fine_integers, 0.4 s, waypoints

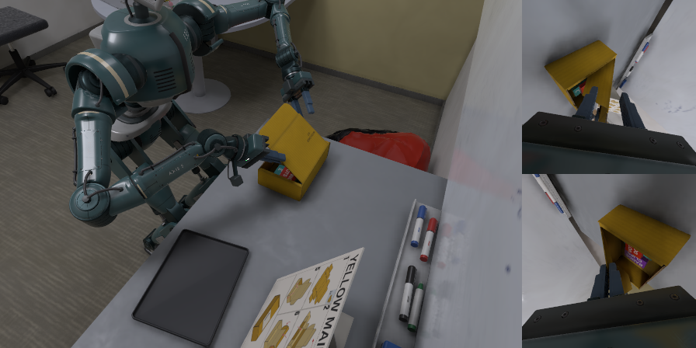R 505 -67 871, 62 62 -47, -59 -2 -81, 4. L 490 147 880, 64 -62 -45, 57 0 82, 40. Base. Camera 773 -712 1531, -31 62 -72, 88 47 3
50525,-6723,87083,-17105,11695,-2252,391,49009,14687,87972,16826,11613,2472,3996,0,0,0

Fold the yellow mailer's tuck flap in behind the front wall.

50620,-6830,86943,-17131,11761,-2197,30,48412,15158,92891,17275,12631,1409,0,-2,-10,-6
